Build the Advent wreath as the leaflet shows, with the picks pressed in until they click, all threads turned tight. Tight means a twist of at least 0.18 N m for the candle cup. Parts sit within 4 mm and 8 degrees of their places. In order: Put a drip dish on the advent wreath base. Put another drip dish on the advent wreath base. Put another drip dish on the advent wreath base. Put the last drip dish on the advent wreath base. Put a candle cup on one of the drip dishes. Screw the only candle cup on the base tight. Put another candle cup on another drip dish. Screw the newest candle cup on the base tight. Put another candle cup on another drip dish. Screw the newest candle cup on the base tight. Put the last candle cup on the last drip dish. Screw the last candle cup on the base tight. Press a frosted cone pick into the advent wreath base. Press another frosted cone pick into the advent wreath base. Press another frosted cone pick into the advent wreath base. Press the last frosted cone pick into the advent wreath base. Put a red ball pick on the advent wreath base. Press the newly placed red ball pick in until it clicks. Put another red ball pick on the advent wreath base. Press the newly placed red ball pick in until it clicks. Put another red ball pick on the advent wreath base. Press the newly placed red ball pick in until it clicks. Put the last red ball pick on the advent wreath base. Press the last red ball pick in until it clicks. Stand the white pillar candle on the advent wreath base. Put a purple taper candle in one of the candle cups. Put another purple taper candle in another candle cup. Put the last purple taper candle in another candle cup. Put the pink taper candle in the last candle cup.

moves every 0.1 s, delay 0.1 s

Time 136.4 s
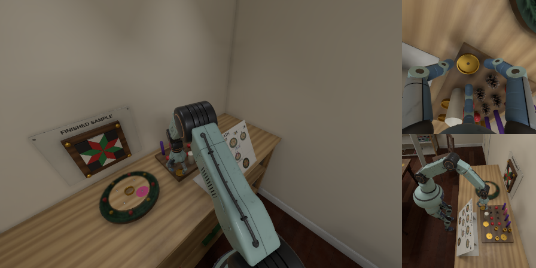C537 R469677402500600500432500574064t500460646i535520647m465520647e497557343

R500505500
R500505500
R500505500
R500505500
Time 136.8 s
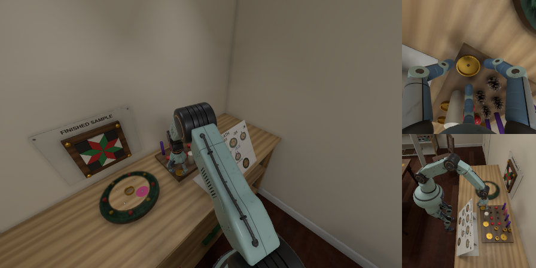C537 R469679402500600500433500574064t500460646i535520647m465520647e496558343

R500505500
R500505500
R500505500
R500505500
